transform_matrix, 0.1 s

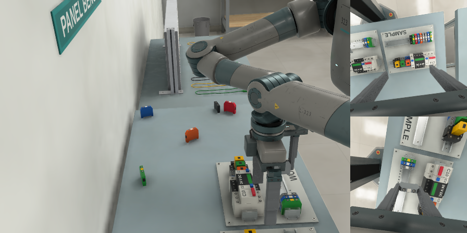R 323 14 123, 0 -1 -100, 99 -10 0, 55. L 483 276 247, 0 0 -100, 17 98 0, 128. Base. Camera 766 928 834, -13 -87 -47, -98 18 -6
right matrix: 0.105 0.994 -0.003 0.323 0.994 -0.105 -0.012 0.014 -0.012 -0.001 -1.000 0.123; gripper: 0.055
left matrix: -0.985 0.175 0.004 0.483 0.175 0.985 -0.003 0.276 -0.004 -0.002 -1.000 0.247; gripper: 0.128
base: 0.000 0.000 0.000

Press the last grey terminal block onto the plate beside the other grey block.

right matrix: 0.174 0.985 0.000 0.311 0.985 -0.174 -0.006 0.047 -0.006 0.001 -1.000 0.079; gripper: 0.045
left matrix: -0.985 0.175 0.004 0.483 0.175 0.985 -0.002 0.276 -0.004 -0.002 -1.000 0.247
